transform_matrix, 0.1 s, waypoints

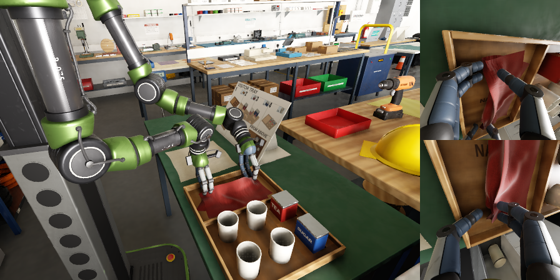R 344 -74 36, 8 -36 -93, 18 -91 37, 25, tips 0 -22 146, 12 20 147, -12 20 147. L 533 -41 35, 8 -36 -93, 18 -91 37, 24, tips 0 21 146, 12 -20 147, -12 -20 147. Base. Camera 254 -704 579, 16 87 -47, 98 -21 -4
right matrix: 0.981 0.180 0.076 0.344 0.196 -0.912 -0.361 -0.074 0.004 0.369 -0.929 0.036; gripper: 0.025; thumb: 0.000 -0.022 0.146; index: 0.012 0.020 0.147; middle: -0.012 0.020 0.147
left matrix: 0.980 0.184 0.078 0.533 0.200 -0.910 -0.364 -0.041 0.004 0.372 -0.928 0.035; gripper: 0.024; thumb: 0.000 0.021 0.146; index: 0.012 -0.020 0.147; middle: -0.012 -0.020 0.147
base: 0.000 0.000 0.000

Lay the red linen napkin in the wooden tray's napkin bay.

right matrix: 0.981 0.185 0.063 0.340 0.196 -0.931 -0.307 -0.058 0.002 0.313 -0.950 0.054
left matrix: 0.980 0.190 0.064 0.529 0.200 -0.929 -0.310 -0.023 0.001 0.317 -0.949 0.053; gripper: 0.025; middle: -0.012 -0.021 0.147
